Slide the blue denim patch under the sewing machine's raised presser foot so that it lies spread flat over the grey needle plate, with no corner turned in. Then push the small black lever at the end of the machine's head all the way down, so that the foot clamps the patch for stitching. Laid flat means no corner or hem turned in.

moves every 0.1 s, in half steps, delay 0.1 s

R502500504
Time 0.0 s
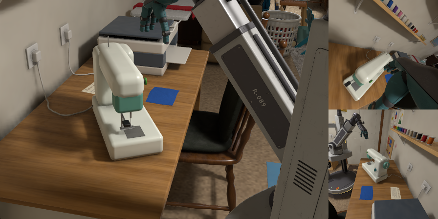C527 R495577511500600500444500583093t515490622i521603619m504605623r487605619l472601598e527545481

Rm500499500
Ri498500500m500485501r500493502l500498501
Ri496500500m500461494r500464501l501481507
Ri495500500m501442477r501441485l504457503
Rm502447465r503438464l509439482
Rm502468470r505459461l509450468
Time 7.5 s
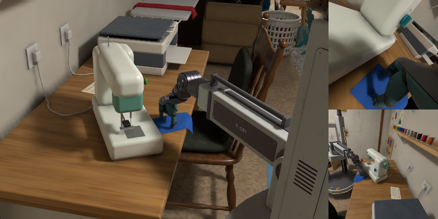C527 R507679570501600498446502584035t515510622i515585623m506536587r492531578l482532570e537629529

R500472500e499472498
R499458503t500501499e499460498
R499458503t499501499e500460500
R501460502e500460500
R501460502e499458498
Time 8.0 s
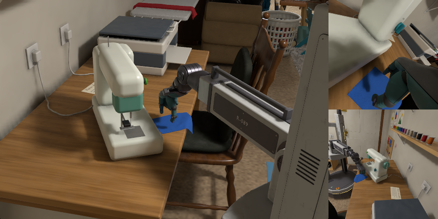C527 R507671570501600498446502584036t516510622i515585623m506536587r492531578l482532570e537622528

R501456502e499456498
R500460500e499460498
R500464500e499462498
R501460502e500460500
R501460502e500460500
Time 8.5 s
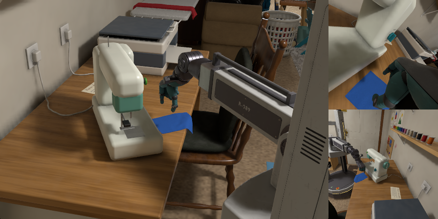C527 R507660570501600498446502584036t515510622i515585623m506536587r492531578l482532570e537611528

R501462502e500462500
R499464503e497464499
R499468503e500466500
R501466502e499464498
R501460502e499458498
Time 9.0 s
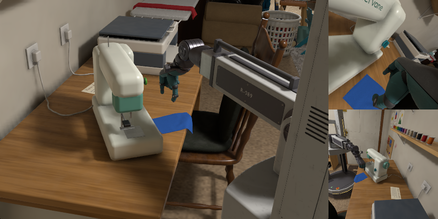C527 R507650570501600498446502584036t515510622i515585623m506536587r492531578l482532570e537601528

R501458502e499458498
R500464500e499462498
R500476500e500474500
R501488502
hold
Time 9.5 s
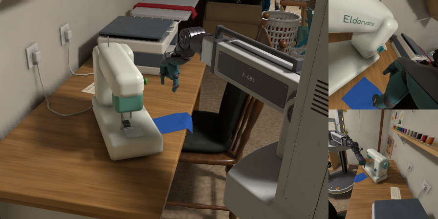C527 R507641570501600498446502584036t515510622i515585623m506536587r492531578l482532570e537591528

hold
hold
hold
R501506502500490500500
R501516502500480500500
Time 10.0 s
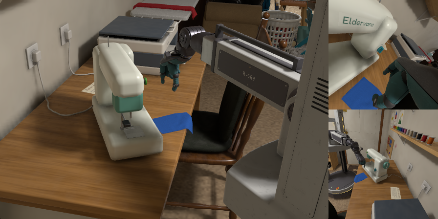C527 R507641570501600498446502584036t515510622i515585623m506536587r492531578l482532570e538591528

R501524502500472500500
R501528502499466498500
R501528502499462498500
R501528502500462500500
R503528501500462500500
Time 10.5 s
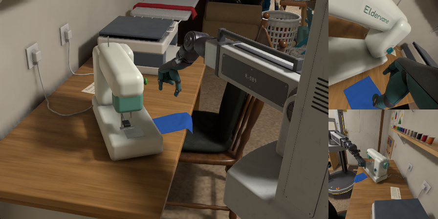C527 R507647570502600499424502564036t515510622i515585623m506536587r492531578l482532570e541595533

R503528501500462500500
R501528502499462498500
R503530501497462499500
R503530503498462501500
R503530501500462500500
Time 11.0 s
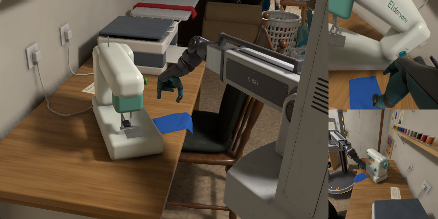C527 R507655570503600500406503534036t515510622i515585623m506536587r492531578l482532570e544602541

R501528502499462498500
R501528502499462498500
R501528502497462499500
R503530501497462499500
R503530501499462498500
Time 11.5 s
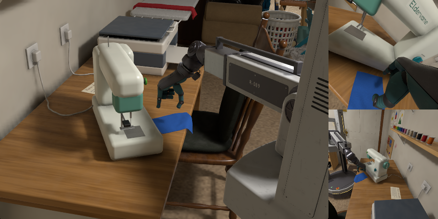C527 R508664570504600501400504495036t515510622i515585623m506536587r492531578l482532570e543609552

R501528502500462500500
R501528502500464500500
R500528500499464498500
R488526497497474499500
R475520493497484499500
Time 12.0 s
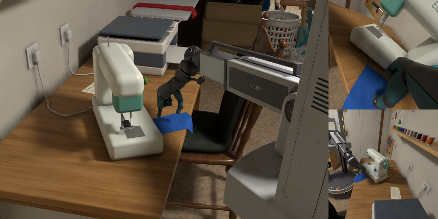C527 R508670570504600502406505466036t515510622i515585623m506536587r492531578l482532570e541615559

R480512493500492500500
hold
hold
hold
Rt501511500i506495501
hold
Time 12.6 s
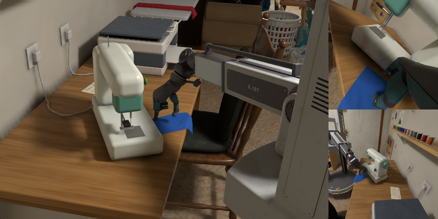C527 R504673569504600502408504461034t515511622i516584623m506536587r492531578l482532570e537617560

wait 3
Ri500499500
hold
hold
Ri500498500
hold
hold
Ri500498499
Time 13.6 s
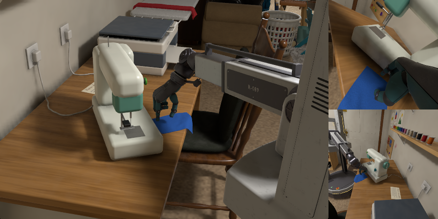C527 R505673569504600502408504461021t516521622i521578624m506536587r492531578l482532570e537617560

R501502502
R503512501i500497499
R503522501
R503526501498500501500
R503522503
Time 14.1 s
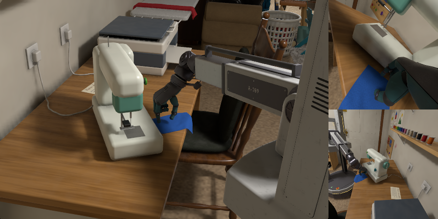C527 R505676569504600502408504461020t516521622i521574623m506536587r492531578l482532570e537619560

R503514503
hold
R500502500
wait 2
R500502500
R501506502
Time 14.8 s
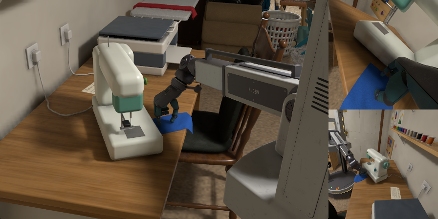C527 R505678569503600501408504461019t516521622i521574623m506536587r492531578l482532570e538622560

R501508502
R501510502
hold
hold
hold
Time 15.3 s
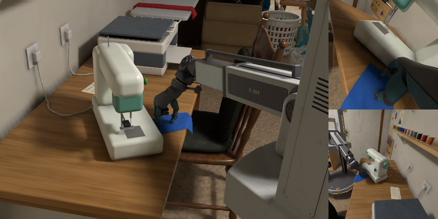C527 R505679569503600501408503461019t516521622i521574623m506536587r492531578l482532570e538623561

Rt502514500i501492500
Rt503521500
Ri501492500
Ri500492500
Ri499492499
R501510502i500491499
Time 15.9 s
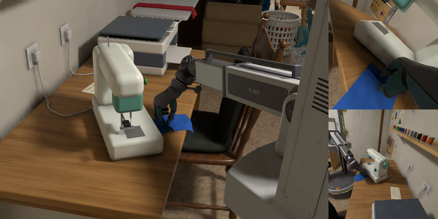C527 R505679569503600501408503461000t519541622i522568623m506536587r492531578l482532570e538623561

Ri499487498
hold
Ri499492498
hold
hold
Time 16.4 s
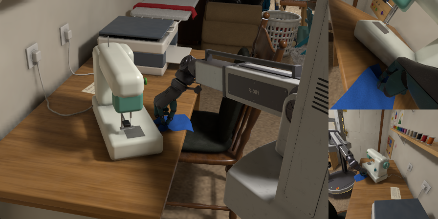C527 R505679569503600501408504461000t519542621i521558622m506536587r492531578l482532570e538623560

Ri500496499
Rt496497501i497500500
Ri496499500
R501506502i496497499
R499504503i498496499
Ri500495499
hold
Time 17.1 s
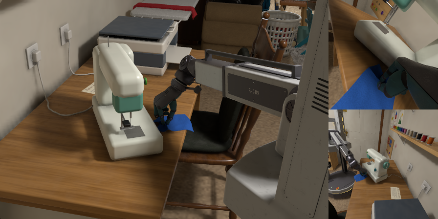C527 R505679569504600501408504461000t517541622i517555621m506536587r492531578l482532570e538623560

Ri501496499
Ri501496499
hold
Ri500496499
hold
Ri500496499
hold
Rt499508497i502491497m500500499r500500499
Rt501524487i505475488m500498496r500499496l501499497
Rt504537475i508461476l501499496
Rt505540471i509458471m500498496r500499496l502499496
Rm500498496r500499496l502499496
Rm500498496r500499496l502500496
R501496502499502503500m501498496r500499496l501499496
R501486502497504508500i510458471m501498496r500499496l501499496
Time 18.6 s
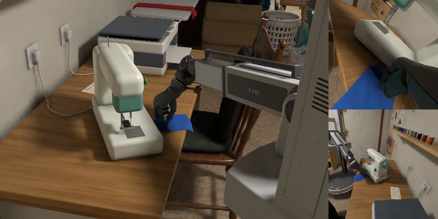C527 R505679569503600501408504461000t517542621i517555621m506535583r492530573l484531564e538623560

R498472501495504513500m501499496r500499496l500499496
R497462499493504518500m500499496r500499496
R498456501489504526500m500499496r500499496
R501452502487502532500m500499496r500499496l500501499
R498452501487500536500m500499496r500500496l500501499
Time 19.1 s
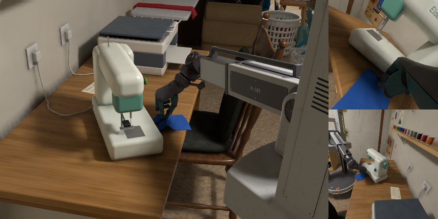C527 R504671569490599496407489465000t517542621i517555621m506534580r492528568l483530559e543620561

R498458501487500536500m500499496l500501499
R496468500485500537500m501499496
R494476501485500537500m501499496r500501498
R493482499485500537500m501499496r500501498
R493484499486500534500m500499496r500501498
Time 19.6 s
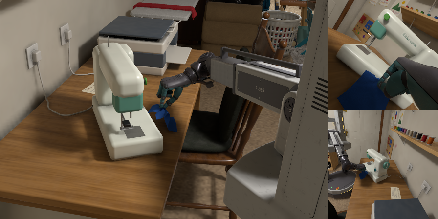C527 R502661568459590485416456468000t517543621i517555621m507533576r492528565l483531557e552623565

R494486501488500529500m500499496
R496492500492500521500m500500496
R498496501496500511500
hold
hold
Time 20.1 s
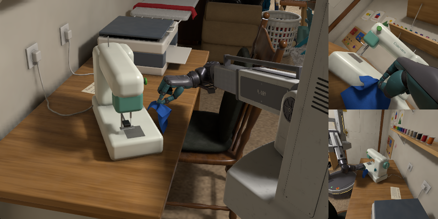C527 R501657568440577478428436472000t517543621i517555621m507533570r492529564l483531557e556630567

hold
hold
hold
hold
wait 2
R488500497499500503500
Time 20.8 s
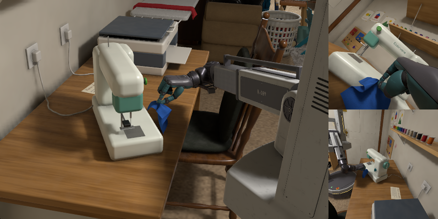C527 R501657568440577478428436473000t517543621i517555621m507533570r492529564l483531557e556630567

R475500491498500505500
R464500487497500508500
R459500485497500508500
R456500484497500508500
R455500480
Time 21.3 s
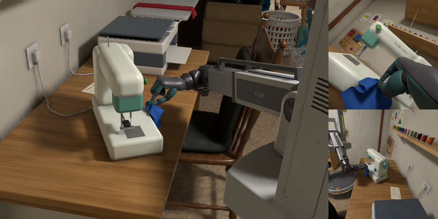C527 R491657564436573476432431474000t517543620i517556621m507533570r492529564l483531557e549633564

R456502480
R455502480
R456504480
R456504478502500499500
R456504480501500497500
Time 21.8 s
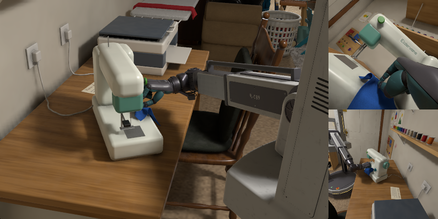C527 R479657558436573476432431474000t517543620i517556621m507533570r492529564l483531557e539633559

R455506480500500496500
R457506481502500495500
R457506481504500494500
R457506481504500494500
R460506482503502492500
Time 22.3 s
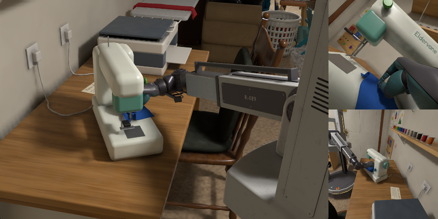C527 R467659552440576477429435472000t517543621i517555621m507533570r492529564l483531557e528632554

R468504486501502493500
R479502492502500495500i510457471
R489502496
hold
hold
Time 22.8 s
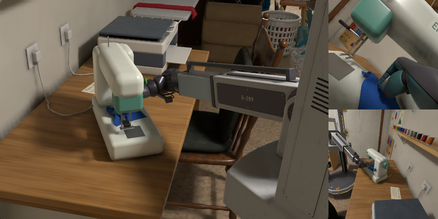C527 R462660550443579478426439471000t517543620i517556621m507533570r492529564l483531557e523631552

R501500502
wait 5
Rt505535476i509460475m500500501r499500500l500500502
Rt501518490i504477490m500501507r499500504l500500506
R501498502t499496500i500501500m499501513r499501510l500501510
Rt498487502i499509502m499503511r500501508l500501508
Rt497486502i498511502m500502507
Rm500501503r500501503l500500502
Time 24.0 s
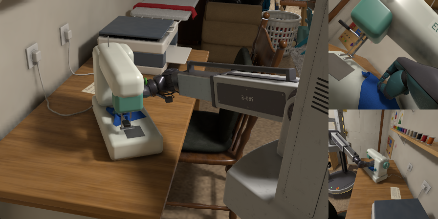C527 R462660550443579478426439471000t517540621i517557621m506534580r492530573l482531564e523631552

Ri499503500m500501505r500501503l500501502
Rt499492501l500501502
Rt499492501r500501502l500501505
R501500502t499491502m500501501l500500504
R501498502t499491502
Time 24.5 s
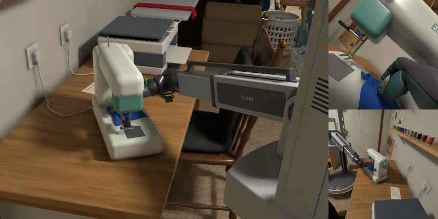C527 R462660550443579478426439471002t515533620i515565622m506536587r492531577l482532569e523630552

R499498503t499491502
R499498503
R501498502
Rt499493502
Rt499494502
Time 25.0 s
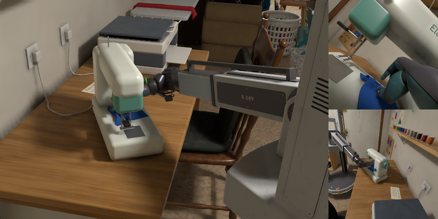C527 R462659550443579478426439471007t515528622i515565622m506536587r492532578l482532570e523630552

Rt500495502
hold
Rt500496501
hold
R506500504498500505500
R516498506496500511500t500496501
R534496514495500509500t500497501
R554494520
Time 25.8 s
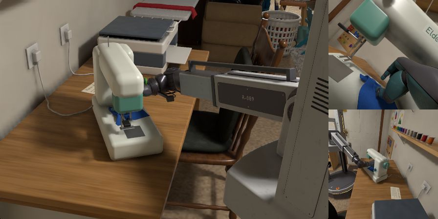C527 R464658551440577477428436472008t515527623i515565622m506536587r492532578l482532570e525631552

R569492525501500497500t500499500
R572492526504500489500t500503499
R574492529506500482500t500504499
R577494537508500477500
R578494540510500472500
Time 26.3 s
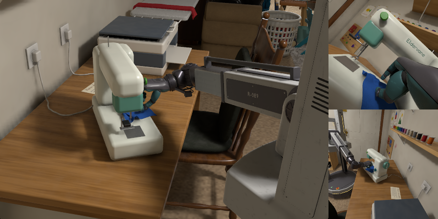C527 R481656557444580479425440472008t515528623i515565622m506536587r492532578l482532570e539627557

R576496541513498468500
R564496538512498471500
R549498529508500477500
R529498518504500485500
hold
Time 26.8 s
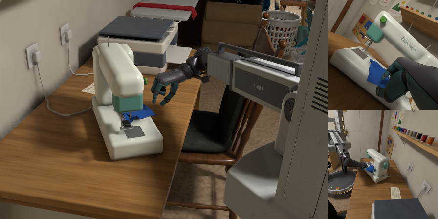C527 R500656567464592487414461467006t515529622i515565622m506536587r492532578l482532570e549616563

R502500504
hold
Ri499504501
Rt508504500i500507501m500501502
Rt531517496i499530498m499511518r499503510l500501502
Rt547535484i505552487m497557537r495532535l495510518
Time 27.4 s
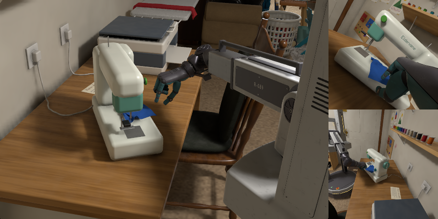C527 R501656567467593487413464467008t516530622i515569623m506537587r492532578l482532570e549615563

Rt544550468i507563472m498595520r491577535l485543532
Rt518557458i506550470m503596492r492601506l482574518
Rt495546463i505524480m499558481r495581483l483577493
Rt485526480i505506494m500522485r499542477l487550480
Rt490508495i504502497m498508492l496521484
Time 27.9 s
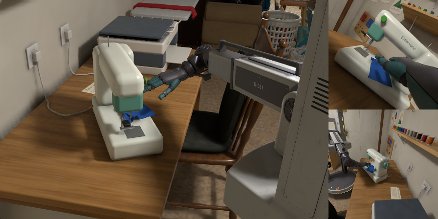C527 R501656567467593487413464467030t568594580i522638595m506640606r482628605l465599598e549615563

Rt495502500i503502498m499507493r500504495
R502514499m499505495l499502498
R504532500501500497500
R508552499
R510566498500500496500i500501499
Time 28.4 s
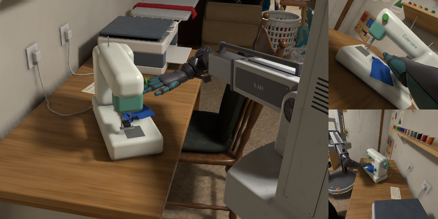C527 R502659567467594488413465467026t556603575i527640592m504649597r482641593l460620581e549617563

R507568497500500496500l500500499
R501562497
R497548497l500499500
R495530498502500499500l500500501
R496516500
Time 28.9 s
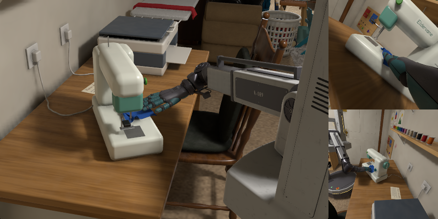C527 R503675567469594488412467466027t556603575i527641591m504649597r482641592l460620580e549630563

hold
hold
Rr500500501l500500499
R500502500m501498502
R500504500m501498503
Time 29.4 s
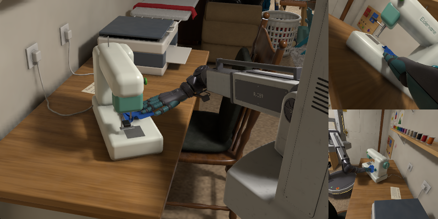C527 R502677566469594489412467466028t556603575i527641591m504651595r482642592l460620581e549632562

Rm501497503
R501504502m501497504r501500500
Rm500496504
R501506502m500496505
Ri500499501r500499501
Rm500495506
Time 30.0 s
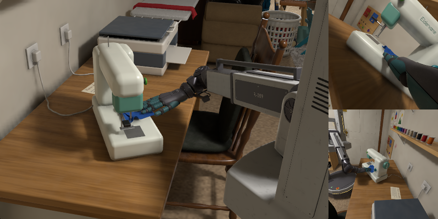C527 R502677566469594489412466466028t556603575i527642590m504652594r483643591l460621581e549632562

Ri500498502m500494507r500498502
Ri500497503r500497503
R498504501i500496503m500493508
R490504498i500497503r500497503
R480504493i500497503
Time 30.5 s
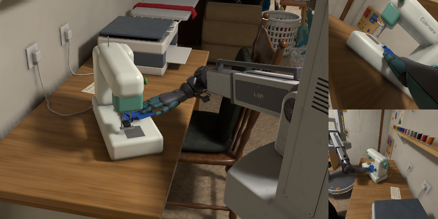C527 R502677566468594488412466466027t556603575i527641591m504651595r483642592l460621581e549633562

R468506486500502496500i500496505m500493508
R456506480r500498502
R452506479500502496500r500498503
R450506480502502495500i501497504
R450506480502504495500
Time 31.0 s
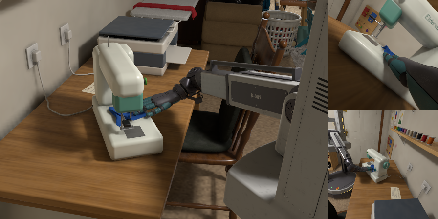C527 R492677562467594488412465468026t556603575i527639593m504650597r483640593l460621581e540632557

R451506477i501498503r499499501
R451508477502502495500i500499502
R449506478502502495500
R457506481500502496500r500500501
R466506486500502496500i500499501
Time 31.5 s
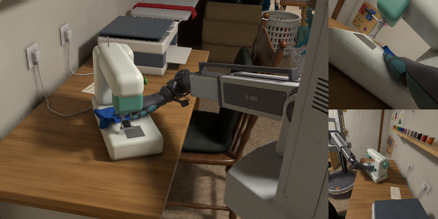C527 R481677556468594489411466470026t556603575i527640593m504650597r482641593l460621581e532632552

R489506494i500499500
R510506502i500500499r501500500
R527506508
R540504513
R546504515
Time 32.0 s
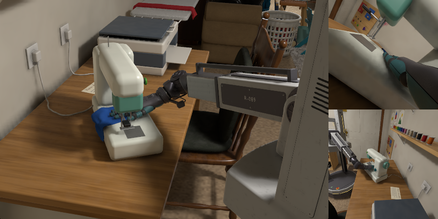C527 R481677555468594490411466471027t556603575i527640592m504650596r483641593l460621581e533632551

R546506515r500500499
R546506515i500500499
R548504514
R546504515i500500499m501493508
R545506513
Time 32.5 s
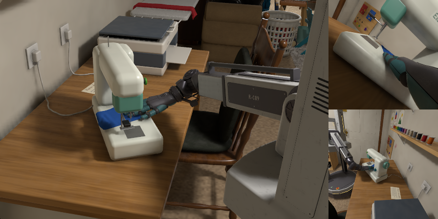C527 R492677559468594490411466471027t556603575i527641592m504650596r483642592l460621581e542632554

R540506511
R531506511
R518504507m500492509
hold
hold
